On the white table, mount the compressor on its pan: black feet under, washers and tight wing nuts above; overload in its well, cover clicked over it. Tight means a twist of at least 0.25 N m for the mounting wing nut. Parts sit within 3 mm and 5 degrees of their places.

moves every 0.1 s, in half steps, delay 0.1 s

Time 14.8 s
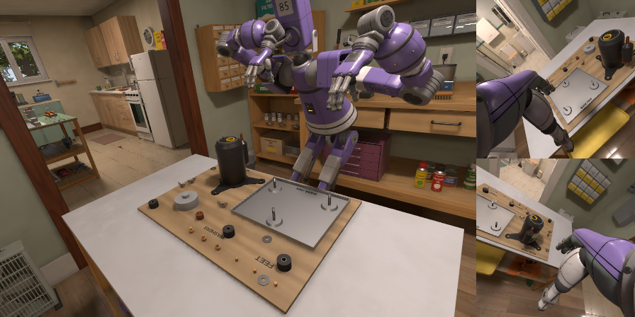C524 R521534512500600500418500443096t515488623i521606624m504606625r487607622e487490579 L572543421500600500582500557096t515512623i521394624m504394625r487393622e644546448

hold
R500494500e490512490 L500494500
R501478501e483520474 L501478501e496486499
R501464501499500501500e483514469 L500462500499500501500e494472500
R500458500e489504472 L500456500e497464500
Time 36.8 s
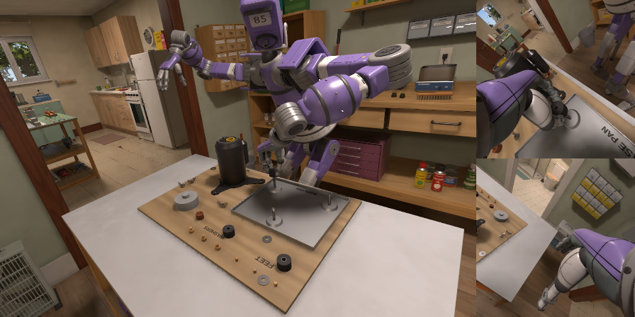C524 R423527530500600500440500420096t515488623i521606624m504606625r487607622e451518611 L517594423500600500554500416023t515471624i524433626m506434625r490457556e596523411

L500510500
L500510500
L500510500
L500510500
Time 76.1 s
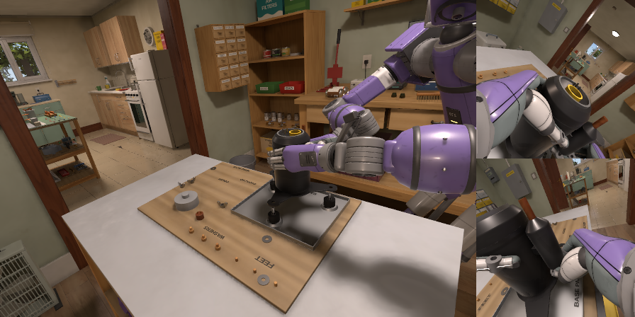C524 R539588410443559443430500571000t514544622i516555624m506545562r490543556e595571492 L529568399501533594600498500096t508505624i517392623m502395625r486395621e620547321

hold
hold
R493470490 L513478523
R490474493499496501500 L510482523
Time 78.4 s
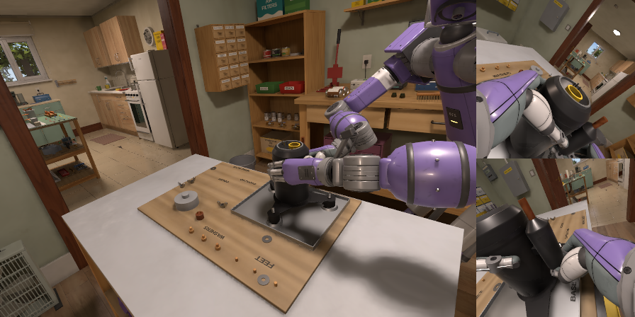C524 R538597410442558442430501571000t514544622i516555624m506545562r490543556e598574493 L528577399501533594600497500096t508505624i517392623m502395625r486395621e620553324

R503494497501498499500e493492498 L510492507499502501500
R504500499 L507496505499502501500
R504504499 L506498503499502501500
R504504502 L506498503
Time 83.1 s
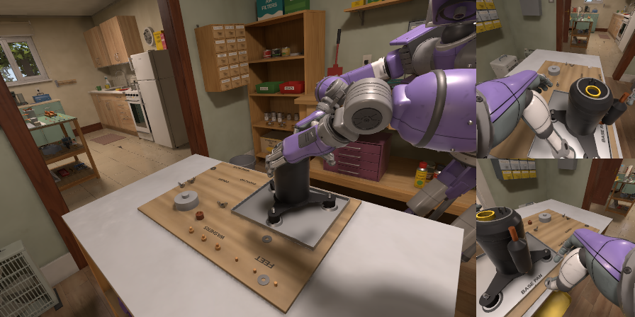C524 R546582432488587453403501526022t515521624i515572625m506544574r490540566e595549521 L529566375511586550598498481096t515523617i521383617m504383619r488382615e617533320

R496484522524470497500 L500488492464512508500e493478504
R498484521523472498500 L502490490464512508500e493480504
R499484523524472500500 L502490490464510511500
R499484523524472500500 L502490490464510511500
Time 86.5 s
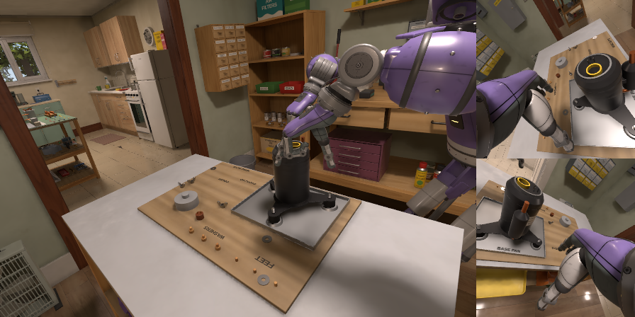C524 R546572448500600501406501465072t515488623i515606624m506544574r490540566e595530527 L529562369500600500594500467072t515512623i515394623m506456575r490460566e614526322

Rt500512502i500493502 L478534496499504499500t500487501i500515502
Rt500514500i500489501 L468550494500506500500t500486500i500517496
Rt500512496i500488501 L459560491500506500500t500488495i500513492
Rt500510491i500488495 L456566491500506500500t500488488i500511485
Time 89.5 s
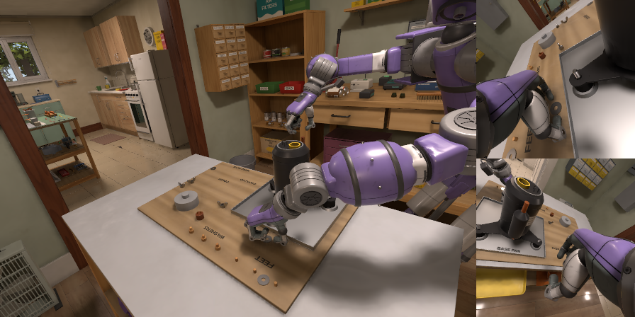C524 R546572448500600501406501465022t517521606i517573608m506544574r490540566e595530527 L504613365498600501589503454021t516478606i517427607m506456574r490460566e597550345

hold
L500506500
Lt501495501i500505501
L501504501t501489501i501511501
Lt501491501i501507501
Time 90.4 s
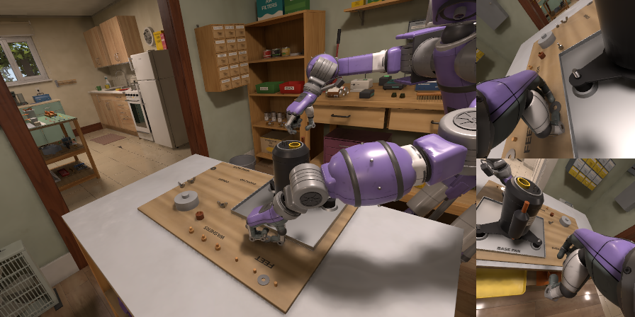C524 R546572448500600501406501465022t517521606i517573608m506544574r490540566e595530527 L504614365498600501589503454010t517471605i518435607m506456572r490460564e597550345

Lt501498500i501503500m500500497r500500497
Lm500500497r500500497
Lt500498500m500500497r500500497
Lt500497499i500504499m500500497
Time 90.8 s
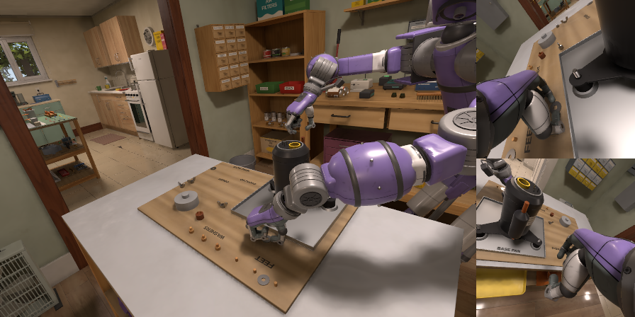C524 R546572448500600501406501465022t517521606i517573608m506544574r490540566e595530527 L504614365498600501589503454010t517470605i518435607m506456569r490460560e597550345

L500490500m500500497r500499498
L501470501
L505448514500506500500
L515436537499518499500m500499499r499499499
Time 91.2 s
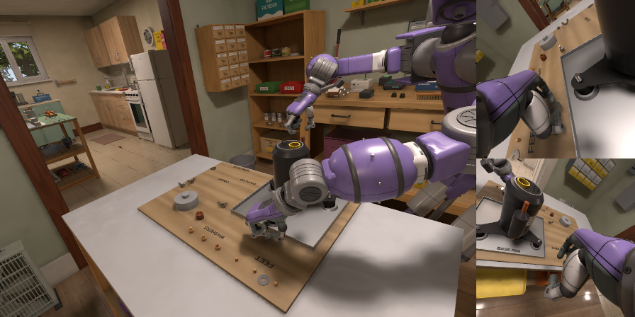C524 R546572448500600501406501465022t517521606i517573608m506544574r490540566e595530527 L504610365498600501588502453010t517470606i518435607m506456565r490459558e597549344

L525438556500526497500
R500500500 L527442565500530497500
L523464558499526496500
L514494539500518497500
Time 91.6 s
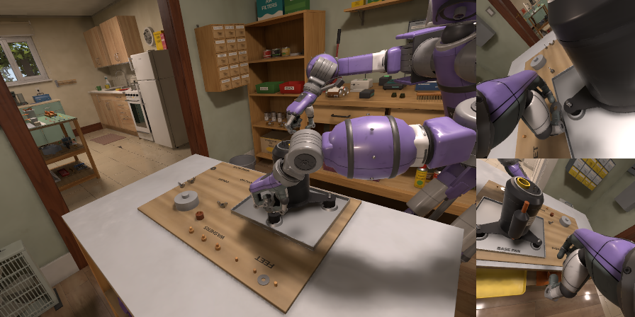C524 R546572448500600501406501465022t517521606i517573608m506544574r490540566e595530527 L509597377499600500578501438010t517470606i518435607m506455565r489458557e598544341

L508512517501510499500
L503510506500504500500
hold
hold
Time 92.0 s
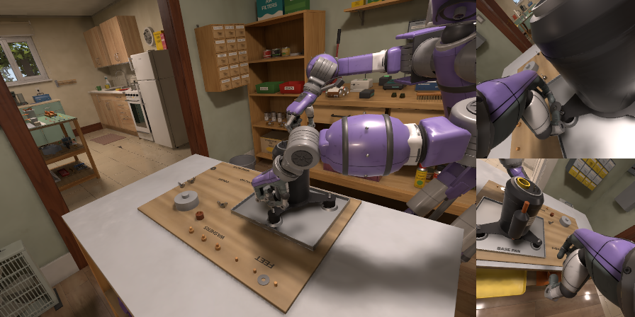C524 R546572447500600501406501465022t517521606i517573608m506544574r490540566e595530527 L510598381500600500574500433010t517470606i518435607m506455565r489458557e597544342

hold
L500502500
L500506500
L500510500
L500512500
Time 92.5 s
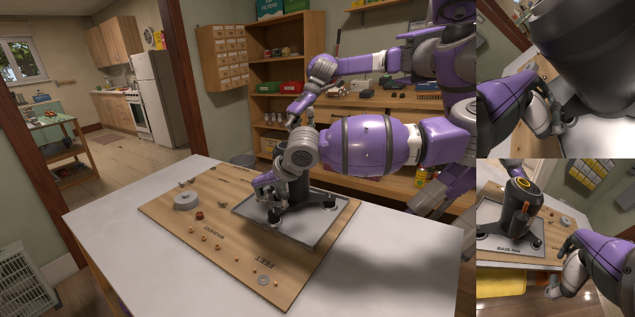C524 R546572447500600501406501465022t517521606i517573608m506544574r490540566e595530527 L510599381500600500574500433010t517470606i518435607m506455565r489458557e597545342

L500512500
L500510500
L500510500
L500510500
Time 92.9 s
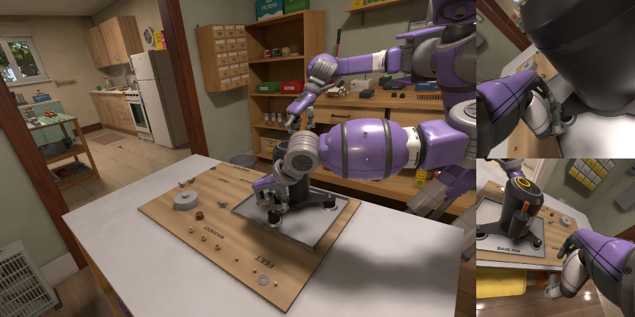C524 R546572447500600501406501465022t517521606i517573608m506544574r490540566e595530527 L510601381500600500574500433010t517470606i518435607m506455565r489458557e597546343

L500512500
L499510501
L500510500e499498501
L500510500
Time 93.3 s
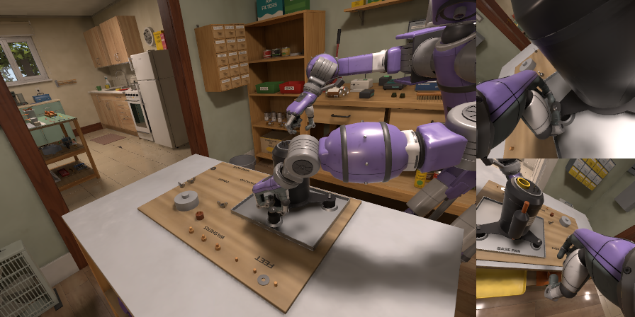C524 R546572447500600501406501465022t517521606i517573608m506544574r490540566e595530527 L510603381500600500574500433010t517470606i518435607m506455565r489458557e597547343

L500498500
hold
hold
hold
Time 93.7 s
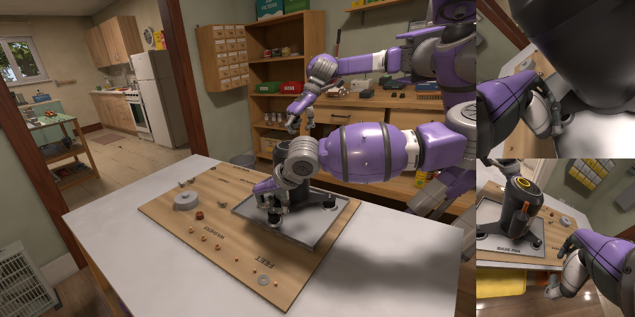C524 R546572447500600501406501465022t517521606i517573608m506544574r490540566e595530527 L510604381500600500574500433010t517470606i518435607m506455565r489458557e597546343

hold
hold
hold
L500504500
L500506500
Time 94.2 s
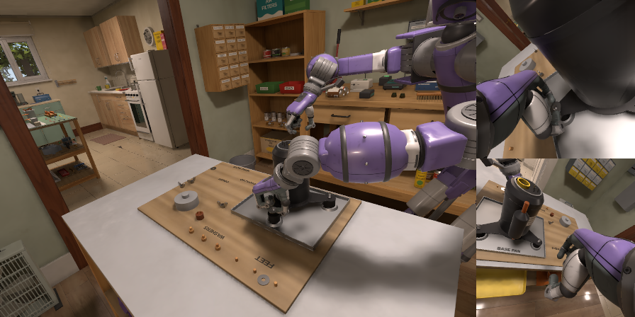C524 R546572447500600501406501465022t517521606i517573608m506544574r490540566e595530527 L510604381500600500574500433010t517470606i518435607m506455565r489458557e597546343

L500506500
L500506500
hold
hold
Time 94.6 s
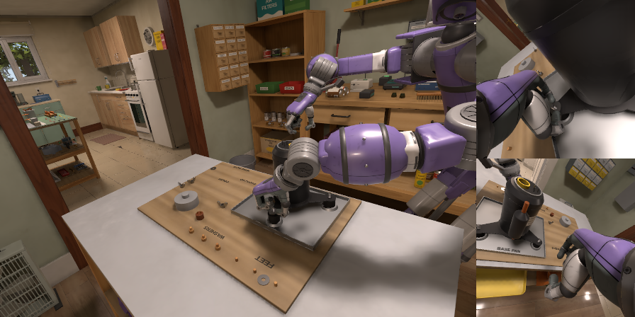C524 R546572447500600501406501465022t517521606i517573608m506544574r490540566e595530527 L511605381500600500574500433010t517470606i518435607m506455565r489458557e597547343

hold
Lt500498499i501502499
Lt500499500i500501500
Lt500501500i500499500
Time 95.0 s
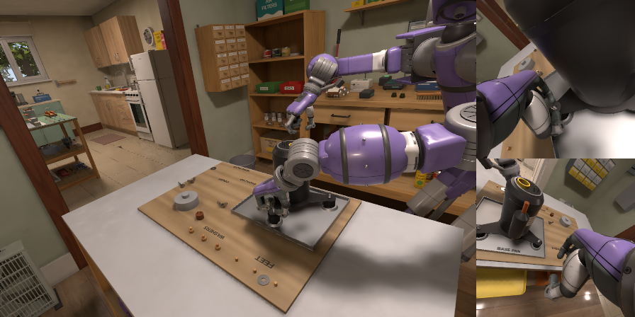C524 R546572447500600501406501465022t517521606i517573608m506544574r490540566e595530527 L511605381500600500574500433010t517470606i518435607m506455565r489458557e597547343

Lt500502500i500498500
Lt500503500i500497500
Lt499505500i499496500m500501504r500501504
Lm500501507r500501505
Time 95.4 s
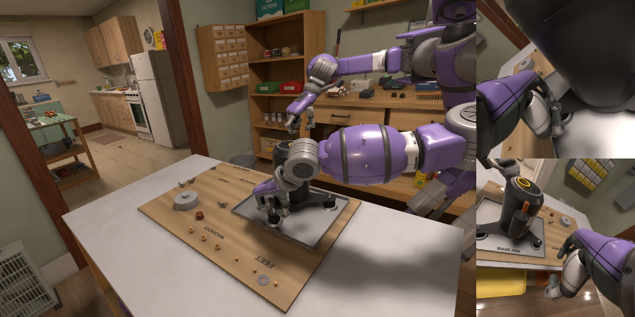C524 R546572447500600501406501465022t517521606i517573608m506544574r490540566e595530527 L511605381500600500574500433013t517472606i518433608m506455565r489458557e597547343

Lm500501507r501501506
Lt500501500i500499500m500500505r501501505
Lm500500503
Lr500500502
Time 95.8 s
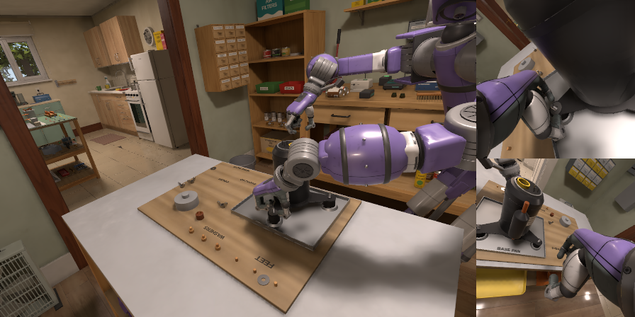C524 R546572447500600501406501465022t517521606i517573608m506544574r490540566e595530527 L511605381500600500574500433018t516476606i517431608m506457572r490460564e597547343

hold
hold
R500480500 L500480500
R500462500499500501500 L500456500
R500456500 L499434499
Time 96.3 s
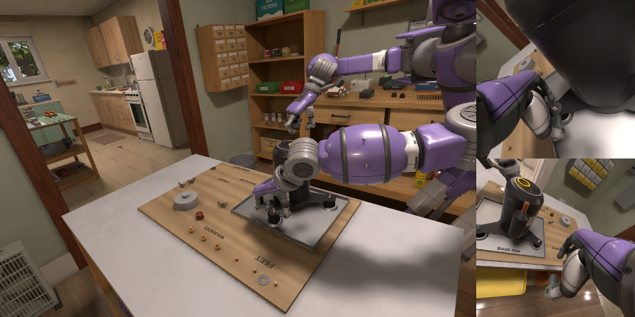C524 R546571448500600501406501465022t517521606i517573608m506544574r490540566e595530527 L511604381500600500574500433018t517476606i517430608m506456574r490460566e597546343

R501466501499500499500 L500430500
R500480500 L500438500
L500456500
R500500500 L500478500
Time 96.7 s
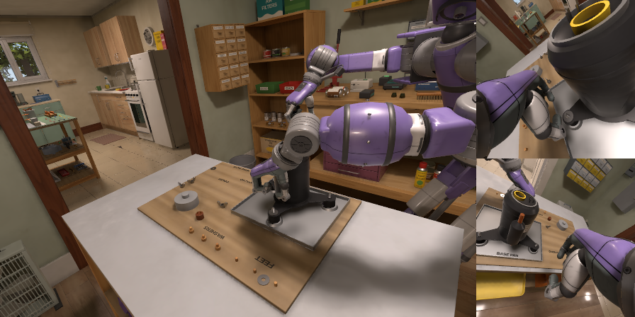C524 R546564448500600500406500465022t517521606i517573608m506544574r490540566e594526527 L510590381500600500574500433018t517476606i517430608m506456574r490460566e597541341

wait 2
L500500500
hold
B501498503
B504494509
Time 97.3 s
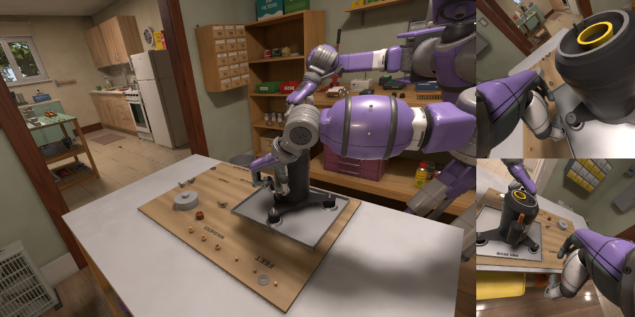C524 R546564448500600500406501465022t517521606i517573608m506544574r490540566e594526527 L510587381500600500574500433018t517476606i517430608m506456574r490460566e597539341

R499500501 B507490516
B509486523
B512482529
B514478534
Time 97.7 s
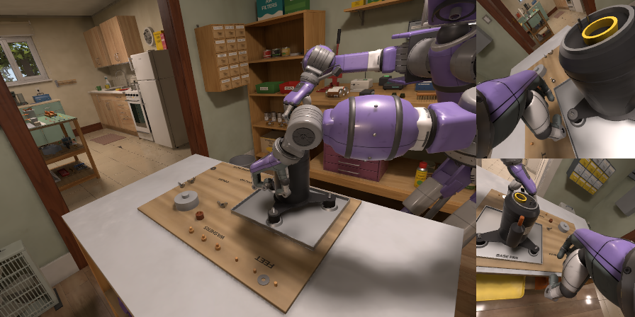C524 R543564446500600500408501461022t517521606i517573608m506544574r490540566e588526527 L510587377500600500577500436018t517476606i517430608m506456574r490460566e599539341

B516475540
B519472546
B521469550
B523467553
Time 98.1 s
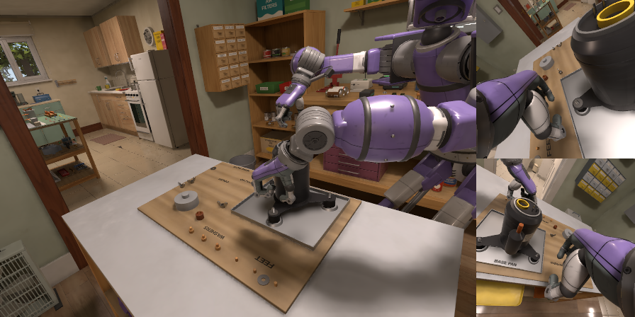C524 R536563440500600501413500451022t517521606i517573608m506544574r490540566e571526526 L511587369500600500584500445018t517476606i517430608m506456574r490460566e603539343

B524466556
B525464558
B525463560
B526462562
